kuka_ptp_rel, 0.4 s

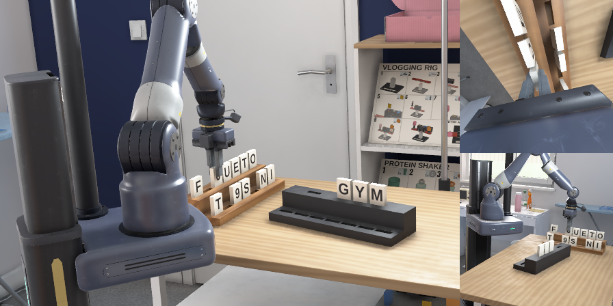R joints -55 46 84 0 50 18, 333 393 906, 0 -1 -100, 61 -80 0, 11. Torso joints 544. Base. Camera -296 -1511 1472, 32 91 -25, 93 -35 -7

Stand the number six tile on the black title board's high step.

PTP_REL {A1 0.43, A2 -6.25, A3 -1.55, A4 0.06, A5 7.80, A6 0.52}
GRIP(0.3)
